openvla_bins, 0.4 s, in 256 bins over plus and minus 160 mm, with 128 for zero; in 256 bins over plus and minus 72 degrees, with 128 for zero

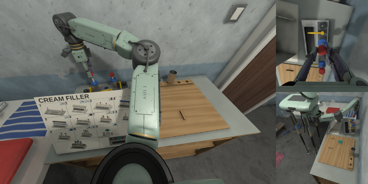R -291 -115 574, 1 68 73, -31 -69 65, 28. Base. Head -7 47. Camera 1341, 0 -68 -73

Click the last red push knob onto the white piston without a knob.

128 130 130 128 128 128 0 128 128 128 128 128
